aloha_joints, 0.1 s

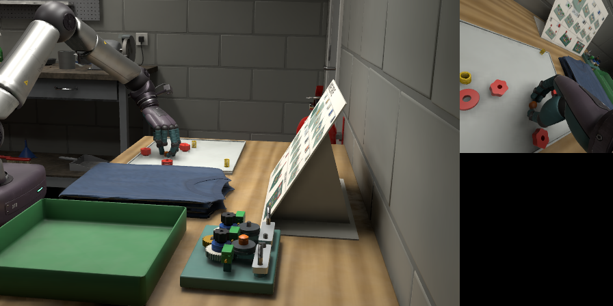R joints -70 48 -3 70 -35 75 117, 369 478 24, 0 0 -100, 81 -58 0, 24, tips 15 27 124, 24 66 125, 6 66 126, -10 41 66, -22 39 60. Torso joints 566. Base. Camera 733 -1094 412, -11 97 -24, 99 11 2
[-1.229, 0.834, -0.053, 1.224, -0.610, 1.310, 2.043, 0.25, 0.015, 0.027, 0.124, 0.024, 0.066, 0.125, 0.006, 0.066, 0.126, -0.010, 0.041, 0.066, -0.022, 0.039, 0.060, 0.566, 0.000, 0.000, 0.000]

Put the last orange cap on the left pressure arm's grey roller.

[-1.229, 0.833, -0.053, 1.224, -0.610, 1.311, 2.043, 0.14, 0.015, 0.032, 0.124, 0.024, 0.062, 0.125, 0.006, 0.060, 0.126, -0.010, 0.041, 0.065, -0.022, 0.039, 0.060, 0.566, 0.000, 0.000, 0.000]
